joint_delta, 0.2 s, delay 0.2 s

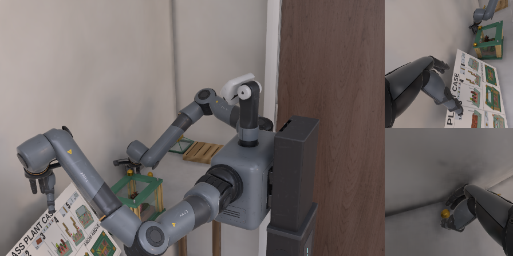R joints 96 46 -107 102 64 -78 128, 624 -115 25, 0 0 -100, 71 -71 0, 36, tips 17 21 123, 26 73 125, 6 73 125, -13 40 67. L joints 13 86 33 92 109 -103 -25, 450 500 333, 1 -1 -100, -76 64 -1, 96, tips 17 13 122, 29 -106 123, 6 -107 125, -18 -107 121. Torso joints 571. Camera -452 1290 1015, 44 -81 -39, -88 -47 -3

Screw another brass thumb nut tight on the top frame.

R492495498495492504505499t500501500i500498500m500499500r500500500
